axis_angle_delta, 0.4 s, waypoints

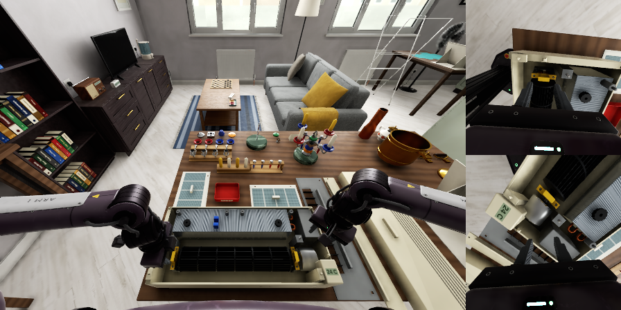R 323 -305 166, 0 -1 -100, 68 73 0, 42. L 272 215 156, 0 0 -100, 100 0 0, 43. Base. Head 0 45. Camera 135 0 755, 70 0 -71, 0 -100 0

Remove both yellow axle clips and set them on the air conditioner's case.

right position: -5.0 7.6 -1.0; rotation: 0.00 -0.01 -1.00 28.1
left position: 0.1 0.0 -0.1; rotation: -0.78 -0.43 -0.45 0.1
base: 0.0 0.0 0.0
